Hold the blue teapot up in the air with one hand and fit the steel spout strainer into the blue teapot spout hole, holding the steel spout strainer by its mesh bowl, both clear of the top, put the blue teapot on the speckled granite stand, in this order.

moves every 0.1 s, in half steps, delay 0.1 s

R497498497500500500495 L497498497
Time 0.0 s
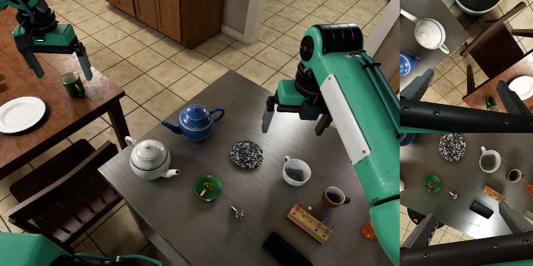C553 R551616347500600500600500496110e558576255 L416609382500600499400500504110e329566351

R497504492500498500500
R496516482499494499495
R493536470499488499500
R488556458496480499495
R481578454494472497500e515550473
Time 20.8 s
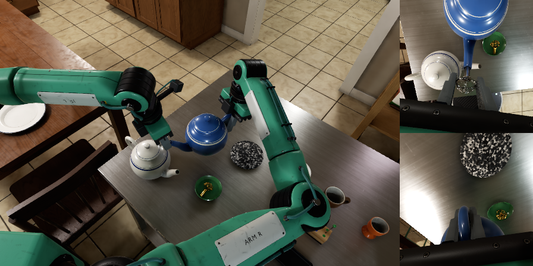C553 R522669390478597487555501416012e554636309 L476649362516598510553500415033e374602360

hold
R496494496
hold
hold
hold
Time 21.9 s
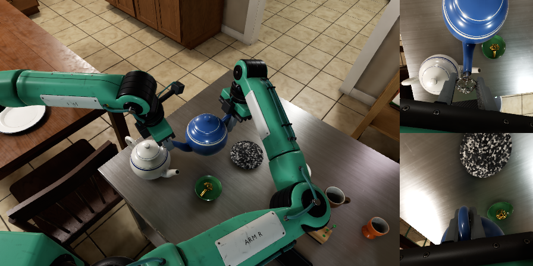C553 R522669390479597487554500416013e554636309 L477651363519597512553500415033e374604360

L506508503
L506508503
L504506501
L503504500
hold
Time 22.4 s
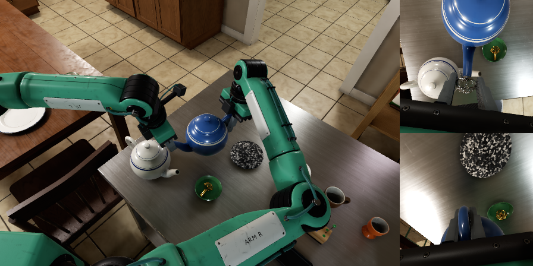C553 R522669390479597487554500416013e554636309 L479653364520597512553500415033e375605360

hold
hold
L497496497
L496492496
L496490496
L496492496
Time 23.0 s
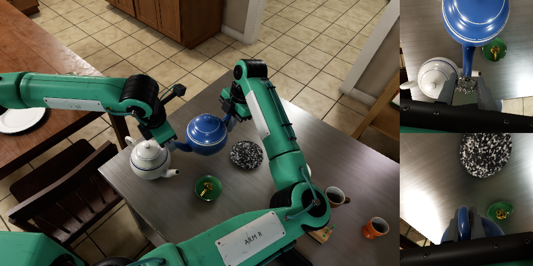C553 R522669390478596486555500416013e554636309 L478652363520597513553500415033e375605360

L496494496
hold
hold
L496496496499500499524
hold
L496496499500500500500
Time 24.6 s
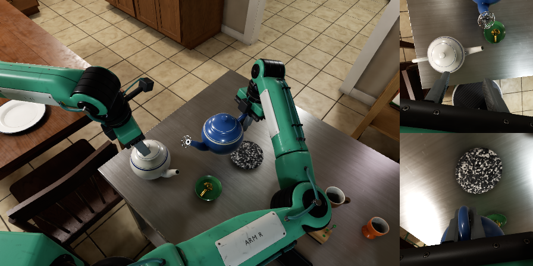C553 R540671393478596486554500416013e554635309 L458639352521597513553500415057e357597363

R602520516 L456488477
R582536510 L473492485
R558552506e485504519
R531560502
R510554498
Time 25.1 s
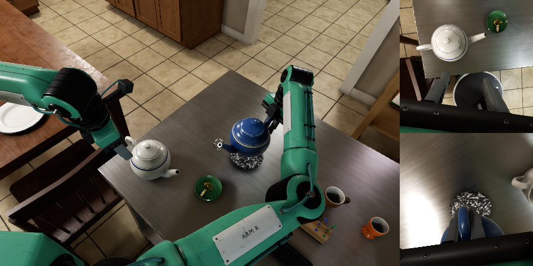C553 R560685397478597486554501416013e551636313 L452638349520597512553500415057e352596364

R497542497
R496526496
R497514497
R497510497
R497506497
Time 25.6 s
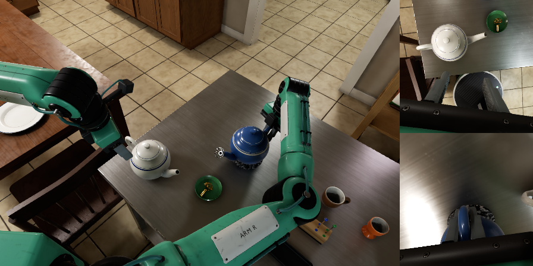C553 R560692397477596486554501416013e550639313 L452638349520597512553500415057e352596364

hold
hold
hold
R497494497499500501500 L497498497
hold
hold
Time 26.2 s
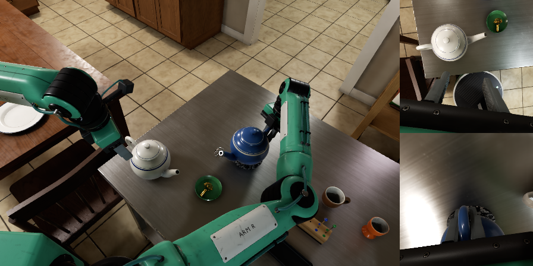C553 R560692397476596485554500416013e550639314 L452638349520597512553500415057e352596364

hold
R497496497500500500532
hold
hold
hold
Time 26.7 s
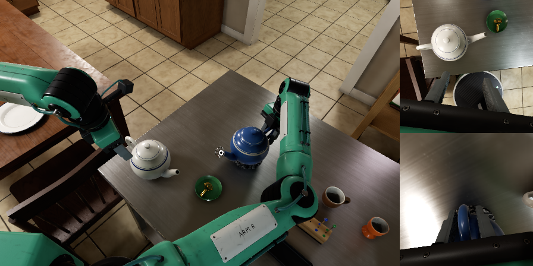C553 R560692397477596485554500416045e550639314 L452638349520597512553500415057e352596364

hold
hold
R499492499501500499500
R501482499503500497500
R504466501
R510442504
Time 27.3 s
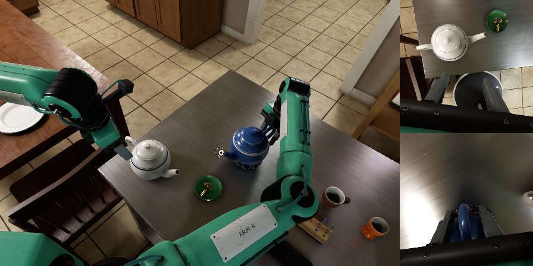C553 R560689397478596486554500416045e550638314 L452638349520597512553500415057e352596364

R514418508
R517400511
R517394511
R514402508
R510418504
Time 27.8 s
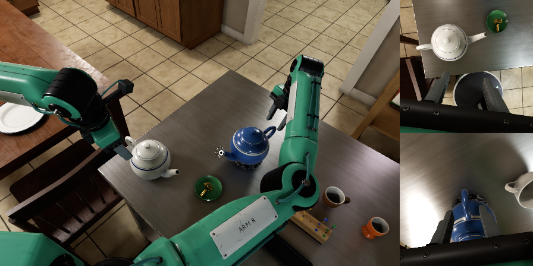C553 R565668400477596486554501416045e548628320 L452638349520597512553500415057e352596364

R506442503
R503464500
R499484499
hold
hold
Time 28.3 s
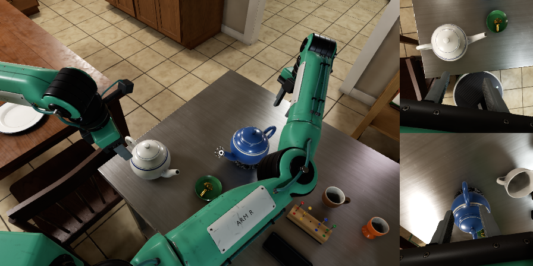C553 R566657401478596486554501416045e546623323 L452638349520597512553500415057e352596364

hold
hold
hold
hold
hold
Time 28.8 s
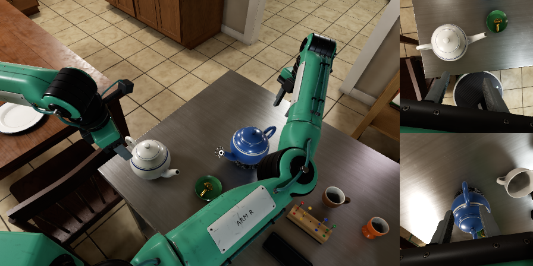C553 R566657401478597486554500416045e546623323 L452638349520597512553500415057e352596364

hold
hold
hold
hold
hold
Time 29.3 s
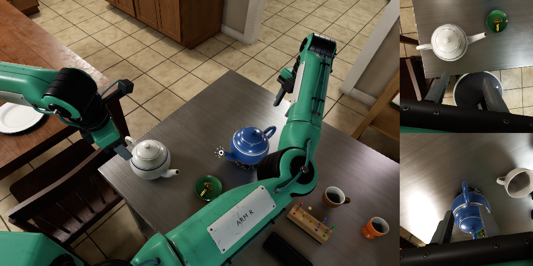C553 R566657401478597486554500416045e546623323 L452638349520597512553500415057e352596364

done
